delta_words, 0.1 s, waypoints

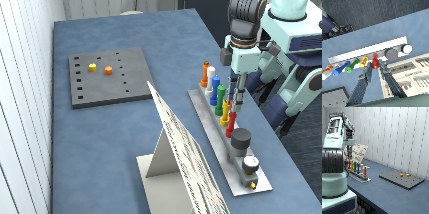R 199 668 863, 0 100 0, 19 0 -98, 23. Base. Camera 834, 0 62 78, 100 1 0

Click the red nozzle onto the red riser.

R down 14 ccw 1 close 23 B501500500
